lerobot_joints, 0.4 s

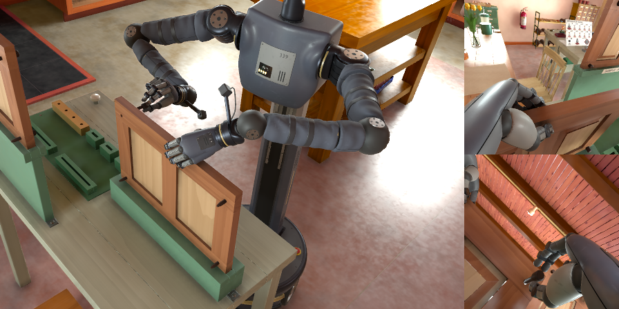R joints 41 67 -85 137 -77 -84 92, 470 -238 355, 98 -20 -9, 14 23 96, 23, tips 15 28 124, 24 66 125, 6 66 125, -10 41 63, -22 40 57. L joints 90 33 -84 90 95 -37 51, 599 -40 380, -19 -69 -70, -94 32 -6, 18, tips 16 -34 123, 21 -68 126, 4 -67 126, -13 -66 122, -28 -64 109. Torso joints 837. Base. Camera 1399 510 1194, -69 -33 -65, -51 86 10
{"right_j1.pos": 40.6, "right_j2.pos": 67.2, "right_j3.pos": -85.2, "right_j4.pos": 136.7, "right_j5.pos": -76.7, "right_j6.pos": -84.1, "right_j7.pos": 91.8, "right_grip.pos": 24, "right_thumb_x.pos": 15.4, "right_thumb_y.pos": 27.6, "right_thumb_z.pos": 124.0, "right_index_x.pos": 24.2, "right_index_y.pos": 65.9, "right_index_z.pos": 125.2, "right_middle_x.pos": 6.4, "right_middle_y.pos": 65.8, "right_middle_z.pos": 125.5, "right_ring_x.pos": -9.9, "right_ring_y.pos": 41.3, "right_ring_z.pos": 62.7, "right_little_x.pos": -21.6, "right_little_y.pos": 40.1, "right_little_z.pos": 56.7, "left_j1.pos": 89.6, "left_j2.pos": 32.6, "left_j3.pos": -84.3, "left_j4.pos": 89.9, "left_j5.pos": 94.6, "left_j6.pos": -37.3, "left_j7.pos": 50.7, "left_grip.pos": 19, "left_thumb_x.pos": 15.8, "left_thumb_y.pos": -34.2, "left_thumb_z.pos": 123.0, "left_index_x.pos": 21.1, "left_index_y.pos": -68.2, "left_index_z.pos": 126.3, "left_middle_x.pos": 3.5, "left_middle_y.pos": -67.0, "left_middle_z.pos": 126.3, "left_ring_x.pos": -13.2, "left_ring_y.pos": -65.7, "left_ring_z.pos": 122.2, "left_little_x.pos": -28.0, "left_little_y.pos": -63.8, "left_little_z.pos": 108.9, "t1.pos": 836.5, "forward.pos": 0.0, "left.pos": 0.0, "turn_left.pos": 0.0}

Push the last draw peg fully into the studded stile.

{"right_j1.pos": 38.5, "right_j2.pos": 65.1, "right_j3.pos": -86.0, "right_j4.pos": 136.4, "right_j5.pos": -81.1, "right_j6.pos": -87.8, "right_j7.pos": 88.5, "right_grip.pos": 24, "right_thumb_x.pos": 15.4, "right_thumb_y.pos": 27.8, "right_thumb_z.pos": 124.0, "right_index_x.pos": 24.2, "right_index_y.pos": 66.0, "right_index_z.pos": 125.2, "right_middle_x.pos": 6.5, "right_middle_y.pos": 65.9, "right_middle_z.pos": 125.4, "right_ring_x.pos": -9.9, "right_ring_y.pos": 41.2, "right_ring_z.pos": 65.5, "right_little_x.pos": -21.5, "right_little_y.pos": 39.8, "right_little_z.pos": 58.0, "left_j1.pos": 89.5, "left_j2.pos": 32.3, "left_j3.pos": -84.3, "left_j4.pos": 89.6, "left_j5.pos": 94.8, "left_j6.pos": -37.5, "left_j7.pos": 50.4, "left_grip.pos": 4, "left_thumb_x.pos": 15.0, "left_thumb_y.pos": -65.4, "left_thumb_z.pos": 107.0, "left_index_x.pos": 20.6, "left_index_y.pos": -47.0, "left_index_z.pos": 119.5, "left_middle_x.pos": 4.2, "left_middle_y.pos": -58.3, "left_middle_z.pos": 123.4, "left_ring_x.pos": -13.1, "left_ring_y.pos": -63.7, "left_ring_z.pos": 121.7, "left_little_x.pos": -27.1, "left_little_y.pos": -61.7, "left_little_z.pos": 109.0, "t1.pos": 836.4, "forward.pos": 0.0, "left.pos": 0.0, "turn_left.pos": 0.0}
